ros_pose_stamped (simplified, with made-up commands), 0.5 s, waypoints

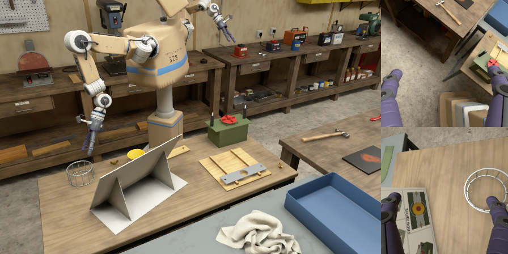R -67 -654 197, -5 -61 -79, -75 55 -38, 126, tips 0 -75 146, 0 74 147. L 292 427 497, 65 -19 -73, -2 -97 24, 126, tips 0 75 146, 0 -74 147. Base. Camera 755 -1467 924, -32 81 -49, 93 37 1
right_pose: {position: {x: -0.0672, y: -0.6537, z: 0.1974}, orientation: {x: 0.381, y: -0.866, z: 0.285, w: 0.153}}
right_gripper: {position: 0.1261}
right_thumb: {thumb_x: 0.0000, thumb_y: -0.0748, thumb_z: 0.1459}
right_index: {index_x: 0.0000, index_y: 0.0735, index_z: 0.1466}
left_pose: {position: {x: 0.2915, y: 0.4274, z: 0.4974}, orientation: {x: 0.930, y: 0.033, z: 0.348, w: 0.115}}
left_gripper: {position: 0.1261}
left_thumb: {thumb_x: 0.0000, thumb_y: 0.0746, thumb_z: 0.1460}
left_index: {index_x: 0.0000, index_y: -0.0741, index_z: 0.1465}
base: {forward: 0.0000, left: 0.0000, turn_left: 0.000}

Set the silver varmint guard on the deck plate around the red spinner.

right_pose: {position: {x: -0.1372, y: -0.6389, z: 0.1068}, orientation: {x: 0.397, y: -0.854, z: 0.159, w: 0.296}}
right_thumb: {thumb_x: 0.0000, thumb_y: -0.0754, thumb_z: 0.1461}
right_index: {index_x: 0.0000, index_y: 0.0733, index_z: 0.1470}
left_pose: {position: {x: 0.2927, y: 0.4262, z: 0.4974}, orientation: {x: 0.930, y: 0.033, z: 0.348, w: 0.114}}
base: {forward: 0.0002, left: 0.0002, turn_left: 0.000}
